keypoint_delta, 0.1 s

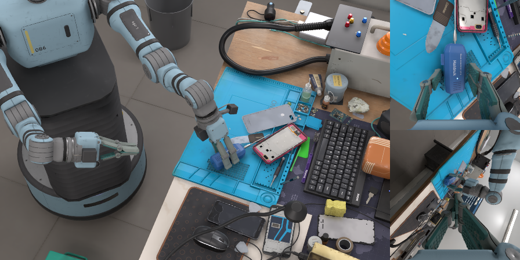R -184 1292 895, 94 29 19, 14 -82 55, 0. L 65 1397 949, 30 94 -18, 50 -32 -80, 58. Camera 1429, -1 80 60, 100 1 0

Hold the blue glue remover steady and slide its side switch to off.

R500500500 L500501500480513532520487467
